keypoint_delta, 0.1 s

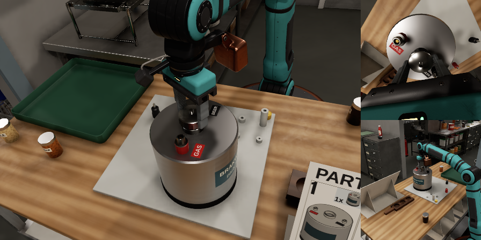R -21 412 435, 0 100 0, -62 0 79, 59. Base. Camera 652, -8 70 71, 99 11 0

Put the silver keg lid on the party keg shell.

R499506500494501508507501492
